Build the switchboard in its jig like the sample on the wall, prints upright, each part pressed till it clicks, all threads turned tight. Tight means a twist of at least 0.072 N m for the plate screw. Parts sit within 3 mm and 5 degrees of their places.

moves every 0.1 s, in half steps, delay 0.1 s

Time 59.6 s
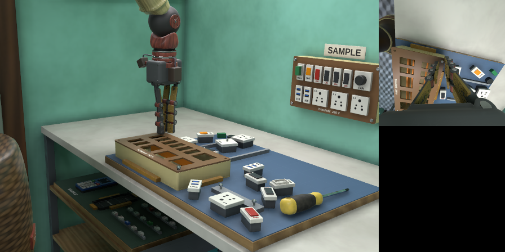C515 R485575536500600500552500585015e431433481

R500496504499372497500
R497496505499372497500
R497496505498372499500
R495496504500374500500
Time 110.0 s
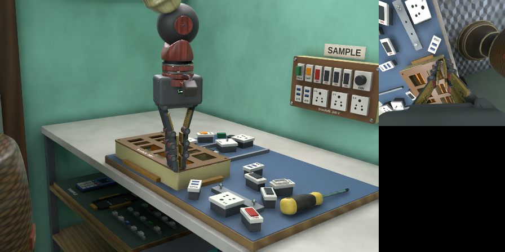C515 R495576467500600500404500472007e432424448

R504498498502578501500
R504498498501578498500
R502498497501580498500
R502498497500580500500
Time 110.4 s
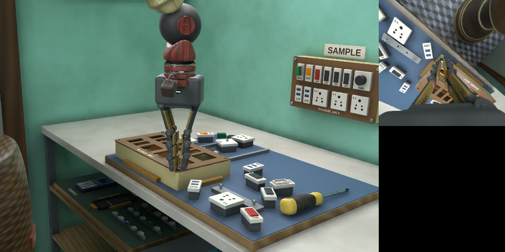C515 R496576467500600500406500533007e433424448

R503498495502576501500
R502498497503558499500
R500498496501538498500
R499498497500528500500
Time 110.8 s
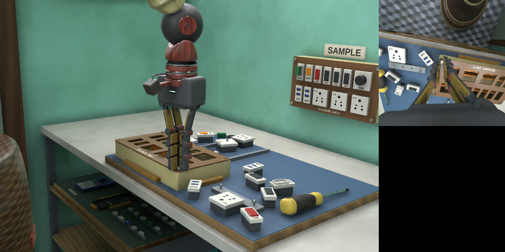C515 R496576467500600500426500567007e433424447

R499498497500526500500
R499498497500526500500
R500498496501530498500
R500498496501546498500
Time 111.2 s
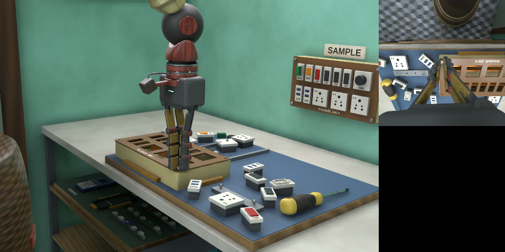C515 R497576466500600500439500579007e433424447

R502498494500562500500
R500498496500556500500
R500498496501540498500
R500498496501528498500
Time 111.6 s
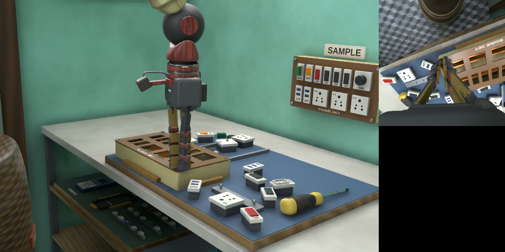C515 R497576466500600500472500596007e433424447

R500498496501526498500
R500498496500526500500
R500498496500526500500
R499498494501526498500
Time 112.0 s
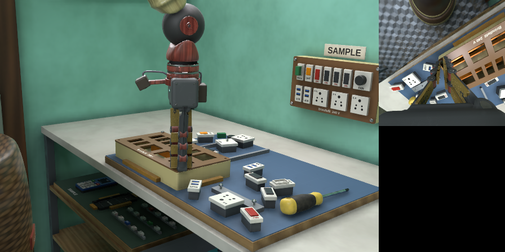C515 R497576465499600500490500599007e434424447

R498498496501526498500
R498498496500526500500
R498498496500526500500
R499498494500526500500
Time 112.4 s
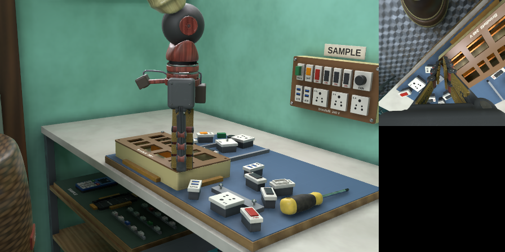C515 R497576465500600500510500599007e433424447

R499498494500530500500
R499498494500546500500
R497498493500564500500
R497498493500576500500
